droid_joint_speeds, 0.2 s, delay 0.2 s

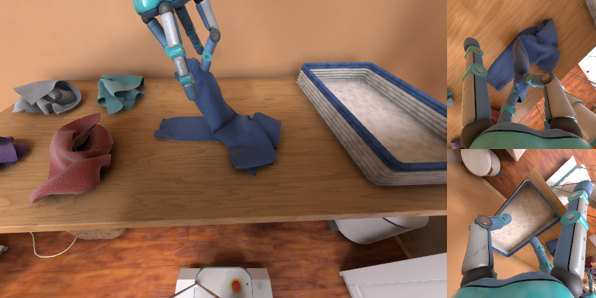R joints 51 95 -39 120 103 -93 -50, 355 -411 232, 1 0 -100, -1 100 0, 47, tips 0 -30 123, 92 0 112, 0 30 123, -96 0 109. L joints 65 32 -55 104 -103 88 -11, 417 42 132, 1 -27 -96, 3 -96 27, 0, tips 0 11 121, 83 0 119, 0 -1 124, -75 0 122. Torso joints 512. Base. Head 0 48. Camera 155 0 233, 67 0 -74, 0 -100 0

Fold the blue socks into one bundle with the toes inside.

[0.00, 0.00, 0.00, 0.00, 0.00, 0.00, 0.00, 0.63, 0.000, 0.000, 0.000, 0.000, 0.000, 0.000, 0.000, 0.000, 0.000, 0.000, 0.000, 0.000, -0.07, 0.06, -0.18, -0.07, -0.13, 0.03, -0.06, 1.00, 0.000, 0.000, 0.000, 0.000, 0.000, 0.000, 0.000, 0.000, 0.000, 0.000, 0.000, 0.000, 0.000, 0.000, 0.000, 0.00, 0.00, 0.00]
